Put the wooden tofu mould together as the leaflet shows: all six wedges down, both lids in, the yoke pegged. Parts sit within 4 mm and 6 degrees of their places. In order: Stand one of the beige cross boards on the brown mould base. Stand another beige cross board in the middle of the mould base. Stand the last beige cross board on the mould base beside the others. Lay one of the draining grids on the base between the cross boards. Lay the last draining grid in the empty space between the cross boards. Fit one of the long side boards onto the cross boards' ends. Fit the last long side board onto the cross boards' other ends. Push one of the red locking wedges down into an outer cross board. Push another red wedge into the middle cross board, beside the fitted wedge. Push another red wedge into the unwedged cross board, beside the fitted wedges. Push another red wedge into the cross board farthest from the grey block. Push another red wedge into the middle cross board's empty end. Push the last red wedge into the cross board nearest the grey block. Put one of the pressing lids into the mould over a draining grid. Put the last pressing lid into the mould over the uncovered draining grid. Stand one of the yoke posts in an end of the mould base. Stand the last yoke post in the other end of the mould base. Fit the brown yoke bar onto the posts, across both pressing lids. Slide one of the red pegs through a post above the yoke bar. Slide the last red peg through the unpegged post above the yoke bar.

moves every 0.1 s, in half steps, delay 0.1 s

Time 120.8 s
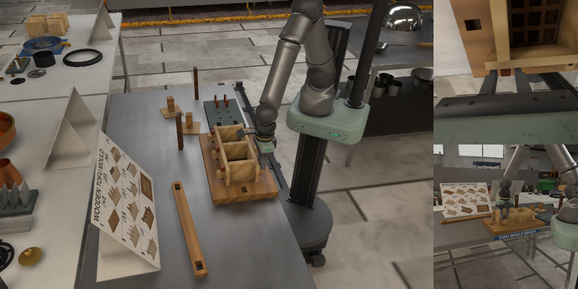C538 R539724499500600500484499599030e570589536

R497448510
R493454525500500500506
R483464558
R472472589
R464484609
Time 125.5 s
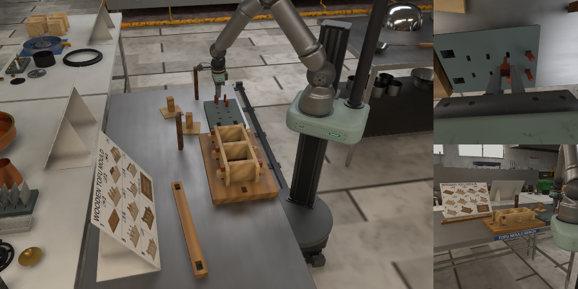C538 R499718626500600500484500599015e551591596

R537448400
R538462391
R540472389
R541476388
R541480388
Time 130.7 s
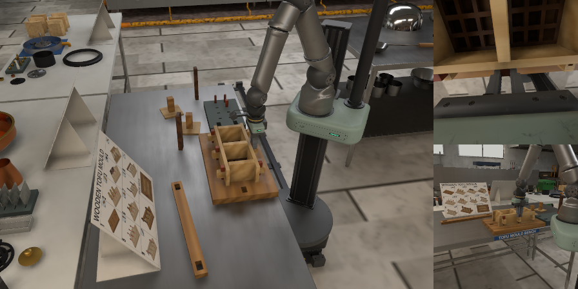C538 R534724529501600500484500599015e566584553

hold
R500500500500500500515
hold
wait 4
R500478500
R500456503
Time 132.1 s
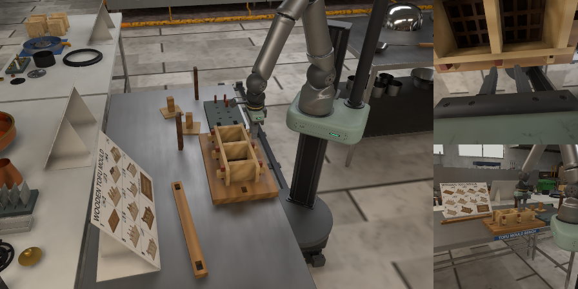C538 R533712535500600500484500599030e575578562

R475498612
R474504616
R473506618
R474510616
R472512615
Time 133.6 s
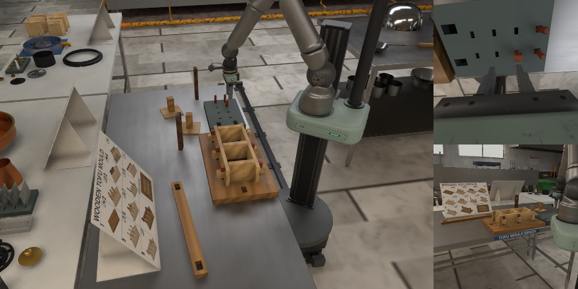C538 R512720626501600500484501599036e558588600

R496508515
hold
R500500500
hold
R500504500
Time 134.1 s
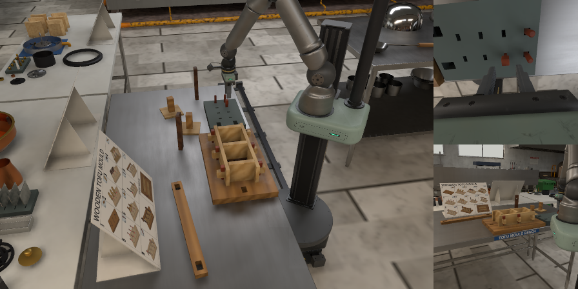C538 R511722630500600500484500599036e556590603

R500524500
R501544498
R501546498
R500538500
R500522500
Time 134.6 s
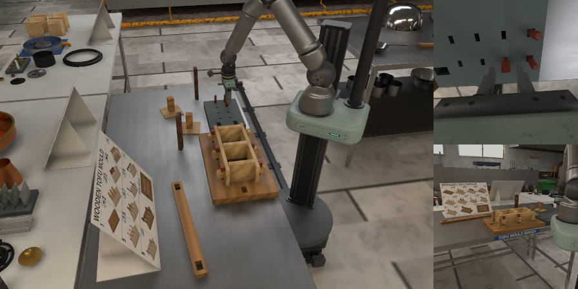C538 R511731630501600500484500599036e552594606

hold
hold
R500500500500502500464
hold
hold
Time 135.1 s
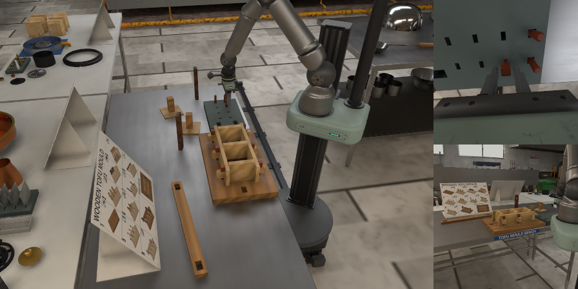C538 R511733630500600500485500599015e550596607

hold
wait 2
R500476500
R501450498
R503426492
R506416479
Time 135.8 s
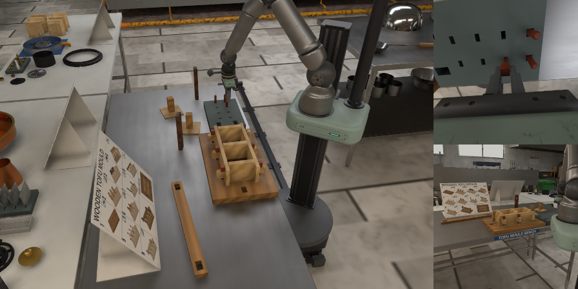C538 R511727630500600500485500599015e553592605

R513420447
R521432417
R525450398
R528466391
R528476388
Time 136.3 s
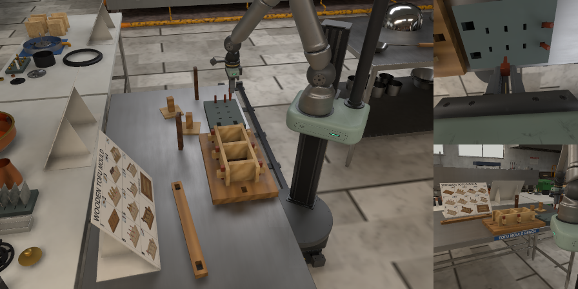C538 R516708613500600500485500599015e570580590

R529482386
R531486385
R529490384
R528492385
R527496390
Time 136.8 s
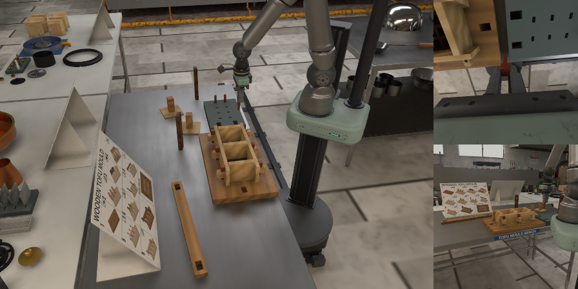C538 R524703582500600501485499599015e582575579

R526500404
R521506423
R512520451
R504532478
R500536493
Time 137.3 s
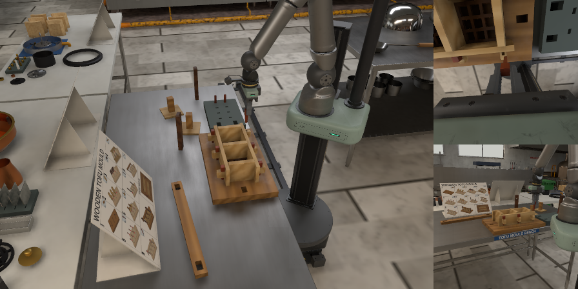C538 R530704559500600500485500599015e584575573

R500532497500498500500e466510502
R500520500e479506504
R499506502
hold
hold
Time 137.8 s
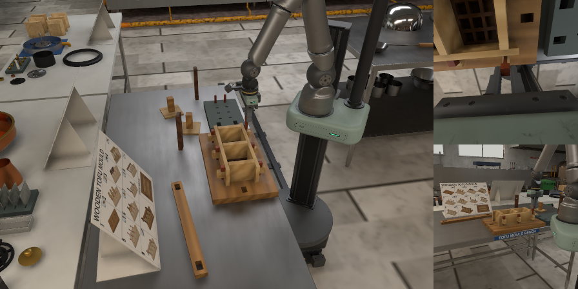C538 R530711558501600500484500599015e578576573

hold
R498502499
R496504499
R497506500
R500508500
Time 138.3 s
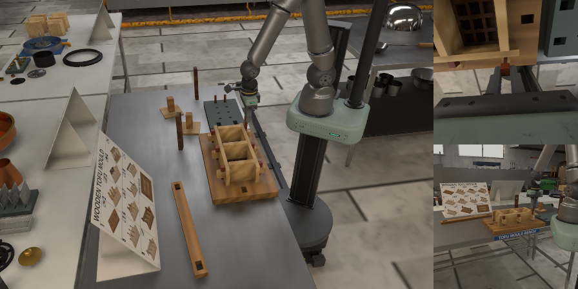C538 R530711558501600500484500599015e577577573

R500510500
R500510500
R500510500
R500510500
R500510500
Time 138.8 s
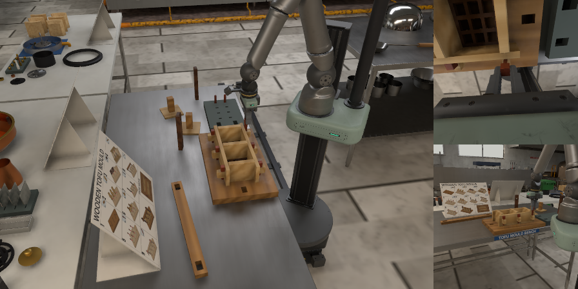C538 R530714558501600500484500599015e574578572

R500510500
R500510500
R500510500
R500510500
R500510500
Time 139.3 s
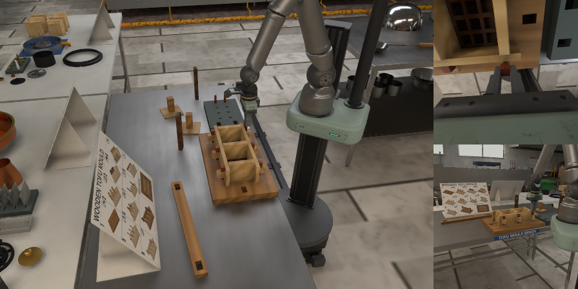C538 R530717558501600500484500599015e571579572

R500510500
R500510500
R500510500
R500510500
R500510500
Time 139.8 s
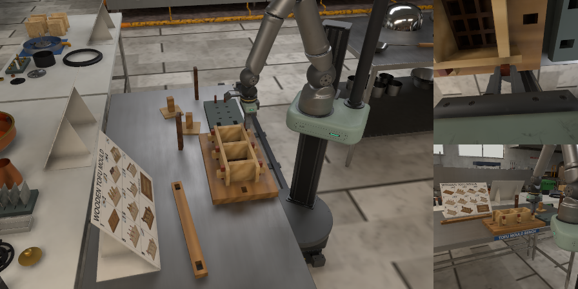C538 R530720558501600500484500599015e568580571

R500510500
R500510500
R500510500
R500510500
R500508500
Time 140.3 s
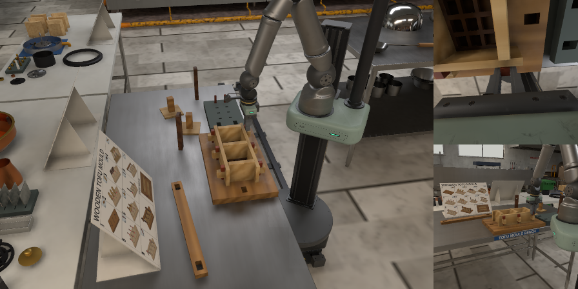C538 R530722558501600500484500599015e565581570

R500508500
R500508500
hold
hold
R500500500500500500515
